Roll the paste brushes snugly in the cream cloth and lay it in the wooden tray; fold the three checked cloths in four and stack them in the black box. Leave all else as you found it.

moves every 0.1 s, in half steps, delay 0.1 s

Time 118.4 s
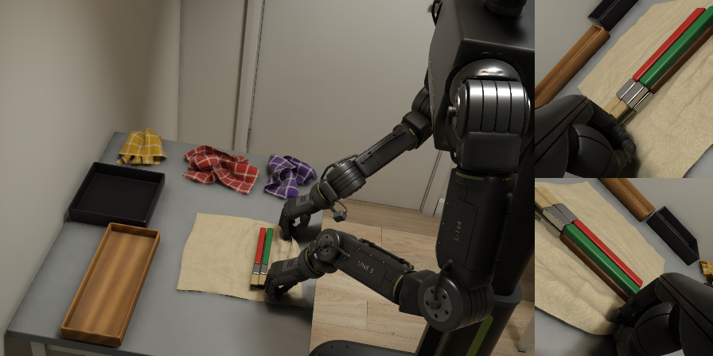C538 R544771543500600500400500505000t513542601i519548607m503545606r489539602l477541592e622701587 L538772498502600500598498480000t512458601i517452604m503453603r489454602l477452592e600698436

L500482500
L502484498t500505500i500497499m500497500r500497500l500497500
L504488500500500502500t500504500i500498499m500497500r500497500l500497500
L506494499502500504500
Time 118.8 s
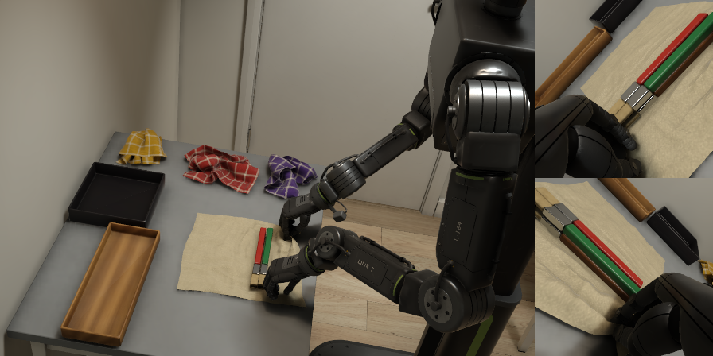C538 R544771543500600500400500505000t513542601i519548607m503545606r489539602l477541592e622701587 L537770497502600499598498480009t513471604i518449606m503449605r489450602l477448592e600698435

L508498499t500504500i500496500m500496500r500496500l500496500
L512498499502500504500t500504500r500496500l500496500
L514498499502500504500t500505500i500495500m500495500r500495500l500495500
L514498499502500504500i500497500m500497500
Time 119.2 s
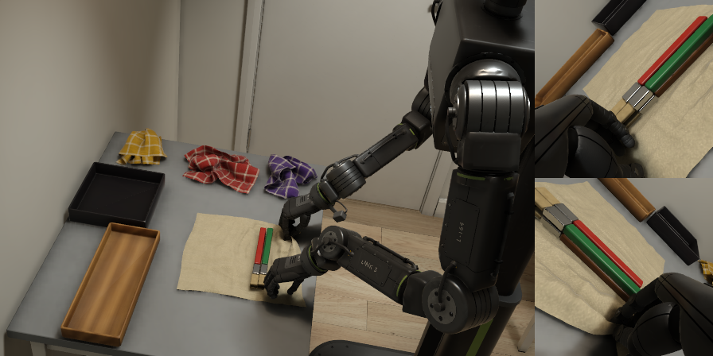C538 R544771543500600500400500505000t513542601i519548607m503545606r489539602l477541592e622701587 L538769497500600500598500480018t512476604i518445605m503445605r489445602l477443592e602697435

L514500497502500504500t500505500i500495500m500495500r500495500l500495500
L514500497502500504500t500503500i500497500m500497500r500497500l500497500
L512500499499500506500t500506500i500495500m500495500r500495500l500495500
hold
